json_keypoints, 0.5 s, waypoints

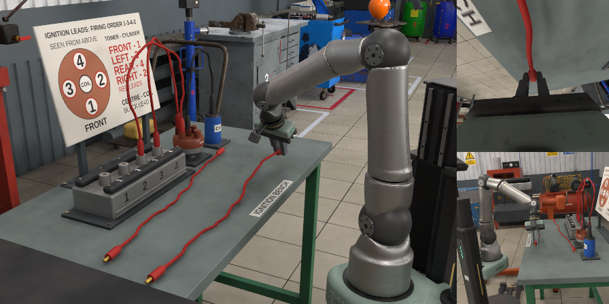R 48 -429 880, -43 -32 -85, 47 -88 9, 15. Base. Camera 832 754 1397, -43 -83 -35, -89 46 0
{"arm": {"points": [99.2, -391.1, 981.4, 39.8, -413.5, 878.1, 56.4, -444.5, 881.3]}, "base": [0.0, 0.0, 0.000]}

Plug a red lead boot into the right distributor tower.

{"arm": {"points": [98.1, -455.3, 1067.5, 90.8, -476.9, 949.3, 92.8, -496.5, 954.5]}, "base": [-0.2, -0.1, 0.000]}
